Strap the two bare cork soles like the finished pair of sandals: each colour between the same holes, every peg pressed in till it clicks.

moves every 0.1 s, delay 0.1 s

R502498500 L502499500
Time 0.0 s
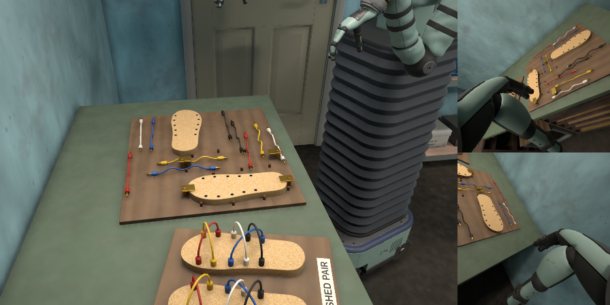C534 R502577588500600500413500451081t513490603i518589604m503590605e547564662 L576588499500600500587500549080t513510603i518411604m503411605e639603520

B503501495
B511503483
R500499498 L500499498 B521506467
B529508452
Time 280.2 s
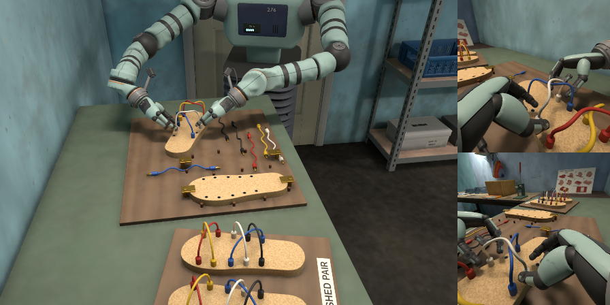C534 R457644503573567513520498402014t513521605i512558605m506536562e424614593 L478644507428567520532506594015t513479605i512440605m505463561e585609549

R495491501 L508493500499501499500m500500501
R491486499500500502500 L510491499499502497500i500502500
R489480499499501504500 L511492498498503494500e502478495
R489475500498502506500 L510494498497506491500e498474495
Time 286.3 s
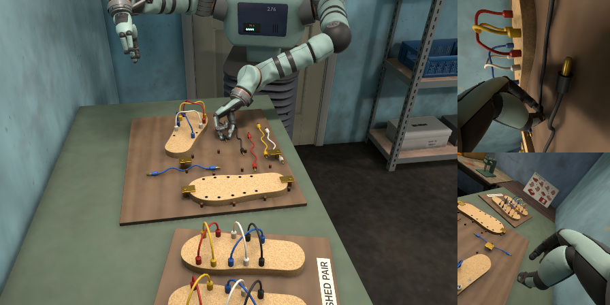C534 R437591500521598493502492400015t513520605i513559605m506536563e417576594 L497654499509572431599503516000t513467604i513448607m505463556e582593546

hold
L503501498500500499500m500500498
L502500496500501499500
L500499491500502499500
L498497486499504499500m500500498
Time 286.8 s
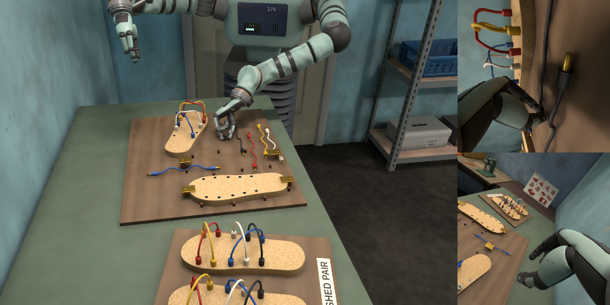C534 R437591500521598493502492400015t513520605i513559605m506536563e417576594 L496654497509572431599502514000t513469604i513451606m506463554e581592546

L497495484498505499500t501488496i503515495
L496492485498504500500t500491498i502511497
L496490486499504500500t500495499i501508498
L496490486499505499500t500493498m500500501
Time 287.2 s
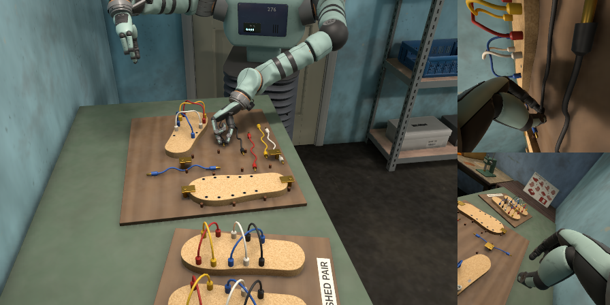C534 R437591499521598493502492400015t513520605i513559605m506536563e417576595 L494651489505570429600501507001t512470605i513451606m506463553e578590546

L496493485499505500500m500500502
L497497485499505500500
L497500488499504500500
L498500491499502500500
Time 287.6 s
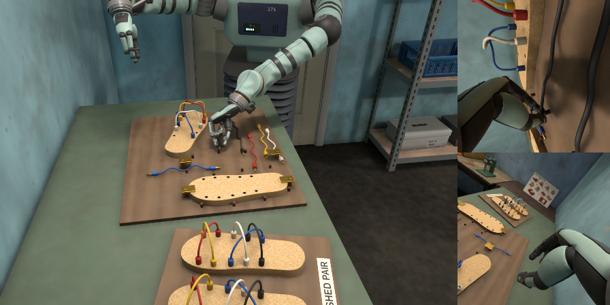C534 R437591499521598493502492400015t513520605i513559605m506536563e417576595 L492650482500569428600500500001t512470605i513451606m506463555e572587547

L500500495499501500500
Lt501494498i501506498
L502500502t500498499i500502499
Lt500501500i500499500
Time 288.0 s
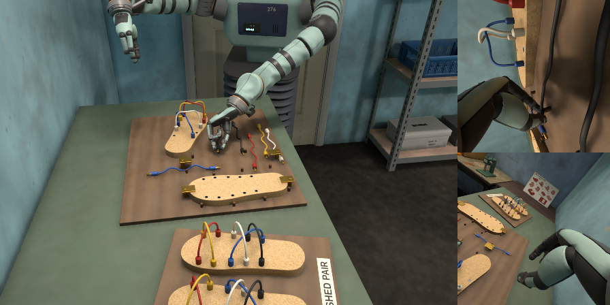C534 R437591500521598493502492400015t513520605i513559605m506536563e417576595 L491651481499568427600500499001t512471605i513451606m506463555e571588548

Lt500501500i500499500
Lt500502500i500498500
Lt500503500i500498500
Lt500505500i499495500m500500501
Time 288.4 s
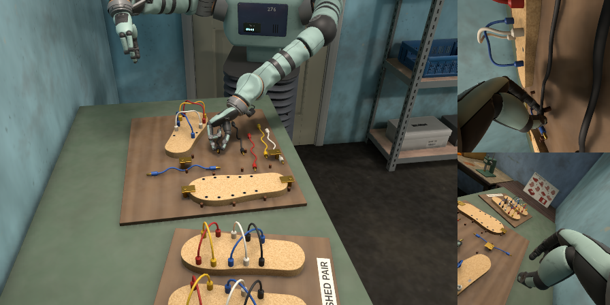C534 R437591499521598493502492400015t513520605i513559605m506536563e417576595 L491651481499568427600500499005t512473605i513449606m506463555e570588548

Lt500503500i499497499m500500502
Lt501500500i500499499
Lm500502504
Lm500501504
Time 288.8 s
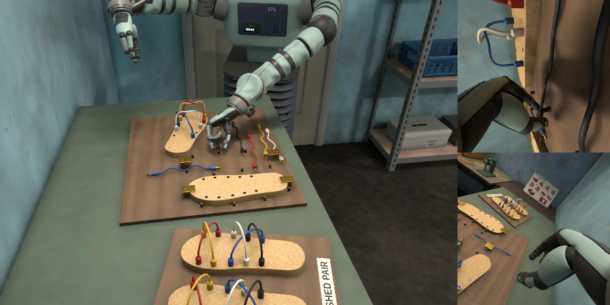C534 R437591499521598493502492400015t513520605i513559605m506536563e417576595 L491651481499568427600500499007t513475605i513446605m506463557e570588548

Lm500500504
Lm500500502
Lm500500502
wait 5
L502499503
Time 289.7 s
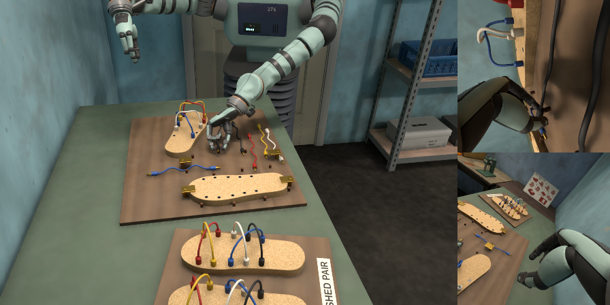C534 R437591499521598493502492400015t513520605i513559605m506536563e417576595 L491651481499568427600500499007t513475605i513446605m506464562e570588548

hold
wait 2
Lt500494500i501505500
hold
Lt500494500i501505500
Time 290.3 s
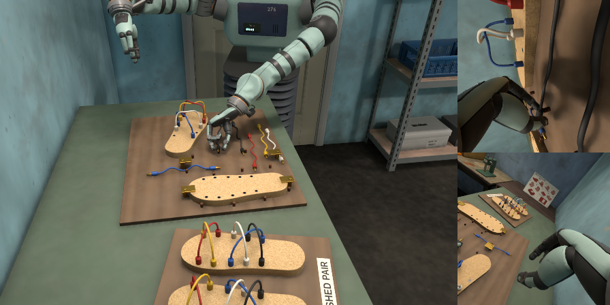C534 R437591499521598493502492400015t513520605i513559605m506536563e417576595 L491651481499568427600500499003t513472605i513449606m506464562e571588548

Lt500498499i500502499
Lt500493497i500507497m500500499
Lt501488495i501512495m500500497
Lt501485495i502514495
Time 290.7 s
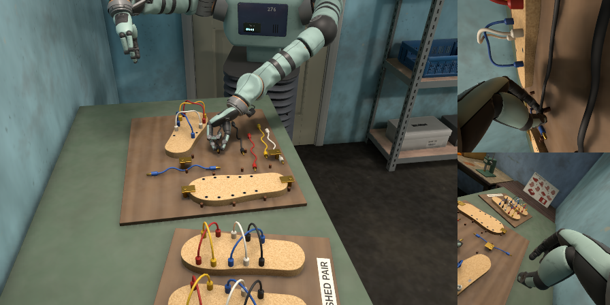C534 R437591499521598493502492400015t513520605i513559605m506536563e417576595 L491651481499568427600500499001t513470604i513450605m506464562e571588548

Lm500500497
Lm500500497
hold
Lm500500497
hold
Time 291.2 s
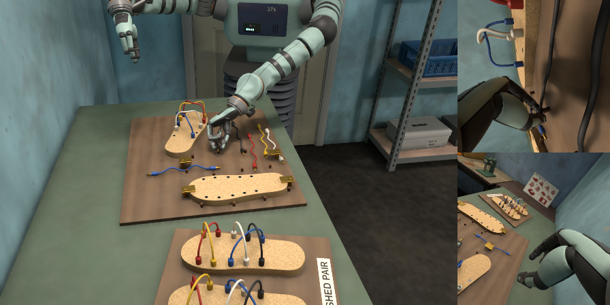C534 R437591499521598493502492400015t513520605i513559605m506536563e417576595 L491651481499568427600500499000t513469604i513451605m506463556e571588548

L502497502
L502495502m500500498
L501492503
L501490504
L502490505m500499498
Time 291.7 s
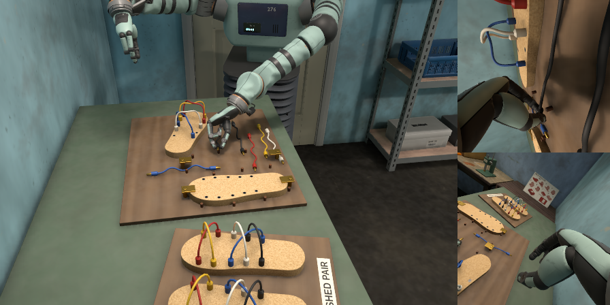C534 R437591499521598493502492400015t513520605i513559605m506536563e417576595 L491649481499568427600500499000t513469604i513451605m506463554e571586548

L502492504
L502495503
hold
hold
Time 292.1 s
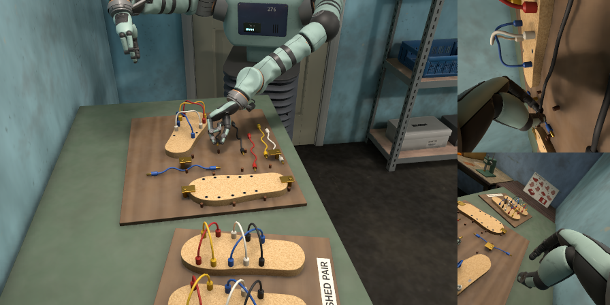C534 R437591499521598493502492400015t513520605i513559605m506536563e417576595 L491647482499568427600500499000t513469604i513451605m506462553e572584547

hold
hold
Le504512499
Le508522499
L502499502e508525500
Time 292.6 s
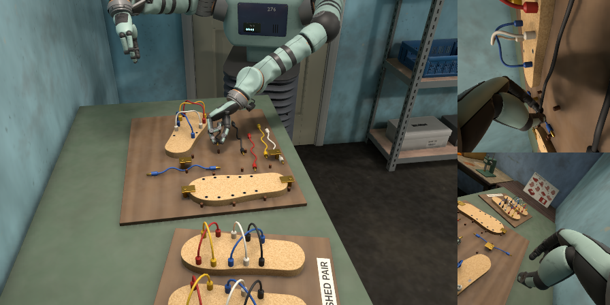C534 R437592500521598493502492400015t513520605i513559605m506536563e417576595 L491647482499568427600500499000t513469604i513451605m506462552e574589547

Le507526501
Le505528502
Le503528504
Le500521504
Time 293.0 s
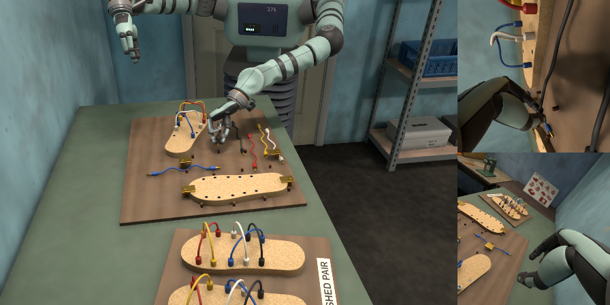C534 R437591499521598493502492400015t513520605i513559605m506536563e417576595 L491647482499569427600500499000t513469604i513451605m506462552e578600548

hold
hold
hold
L501498502
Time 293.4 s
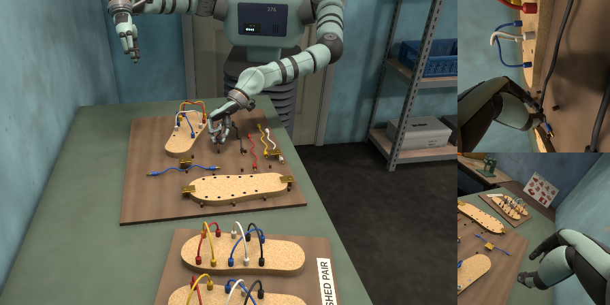C534 R437591499521598493502492400015t513520605i513559605m506536563e417576595 L491647482499568427600500499000t513469604i513451605m506462552e578602548

L502497502
L503495503
L503492504
L503489505
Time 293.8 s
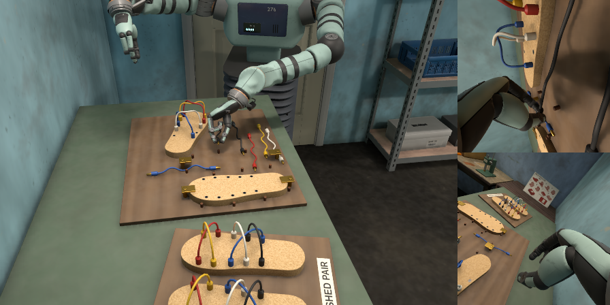C534 R437591499521598493502492400015t513520605i513559605m506536563e417576595 L492645483499568427600500499000t513469604i513451605m506462552e579602548

L504487506
L505485507
L505483508501498500500
L505482508504496499500
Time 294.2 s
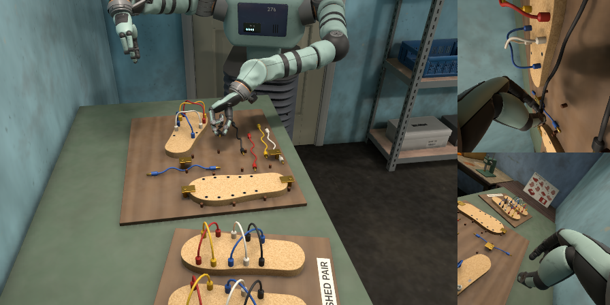C534 R437591499521598493502492400015t513520605i513559605m506536563e417576595 L493639485500569427600500500000t513469604i513451605m506462552e583599547

L505481508506494499500
L505481508507492499500
L504481507509490499500
L504480507510488499500
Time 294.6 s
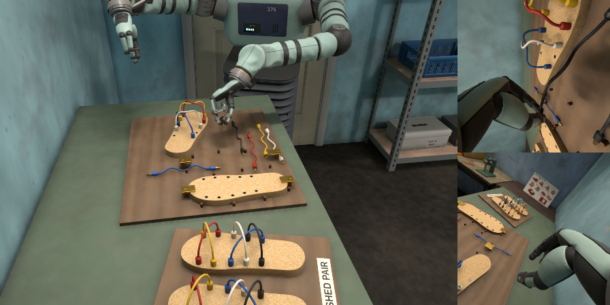C534 R437591499521598493502492400015t513520605i513559605m506536563e417576595 L495632488509576436599498512000t513469604i513451605m506462552e582593546

L504480507511487499500
L504481507511487500500
L505481507511486500500
L505481507512486501500
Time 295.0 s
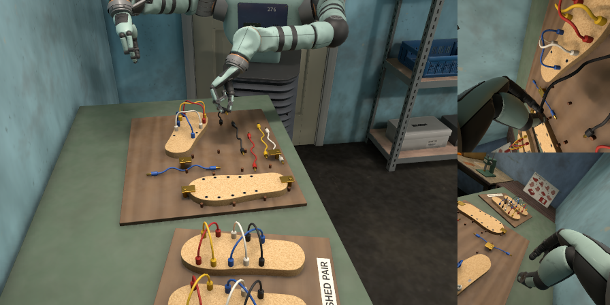C534 R437591499521598493502492400015t513520605i513559605m506536563e417576595 L497624491521586453595494532000t513469604i513451605m506462552e578586546

L505481506512486502500
L505481506511486502500
L505481506511486503500
L506481506511486504500
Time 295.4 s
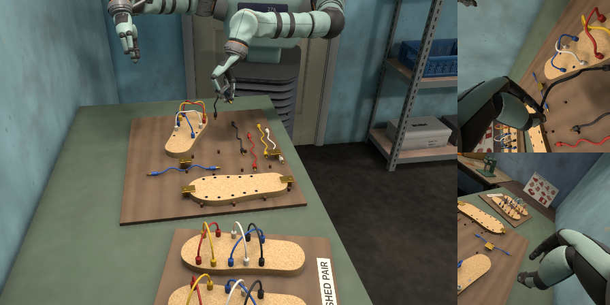C534 R437591499521598493502492400015t513520605i513559605m506536563e417576595 L499617494526593475586490550000t513469604i513451605m506462552e575580547

L506481507510486504500
L506481507510486504500
L506482506510486504500
L506482506510486505500
